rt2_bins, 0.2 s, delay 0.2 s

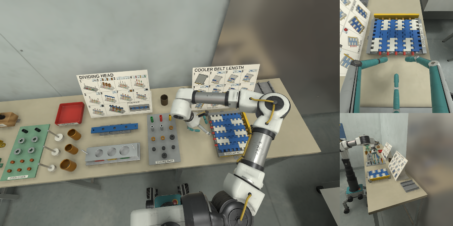R 441 -252 117, 0 -54 -84, -87 42 -27, 60, tips 0 -36 199, 32 18 200, -32 18 199. Base. Head -6 60. Camera 66 -14 1001, 49 -5 -87, -10 -99 0

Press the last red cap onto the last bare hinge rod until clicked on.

1 128 128 128 128 128 128 168 128 128 128 128 128 128 128 128 128 128 128 128 128 128
